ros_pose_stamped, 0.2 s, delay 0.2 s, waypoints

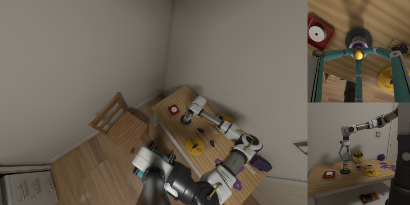R 532 -38 127, 0 0 -100, -47 -88 0, 22, tips 0 -18 198, 15 8 199, -14 9 198. Base. Camera 30 28 1213, 36 24 -90, 54 -84 0
pose: {position: {x: 0.5318, y: -0.0376, z: 0.1267}, orientation: {x: -0.971, y: 0.241, z: 0.001, w: 0.002}}
gripper: {position: 0.0218}
thumb: {thumb_x: 0.0000, thumb_y: -0.0178, thumb_z: 0.1983}
index: {index_x: 0.0153, index_y: 0.0079, index_z: 0.1985}
middle: {middle_x: -0.0144, middle_y: 0.0087, middle_z: 0.1980}
base: {forward: 0.0000, left: 0.0000, turn_left: 0.000}

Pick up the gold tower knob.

pose: {position: {x: 0.5316, y: -0.0387, z: 0.1250}, orientation: {x: -0.971, y: 0.241, z: 0.001, w: 0.002}}
gripper: {position: 0.0065}
thumb: {thumb_x: 0.0000, thumb_y: -0.0079, thumb_z: 0.1949}
index: {index_x: 0.0002, index_y: 0.0003, index_z: 0.1931}
middle: {middle_x: -0.0005, middle_y: 0.0010, middle_z: 0.1922}
base: {forward: 0.0001, left: 0.0002, turn_left: 0.000}
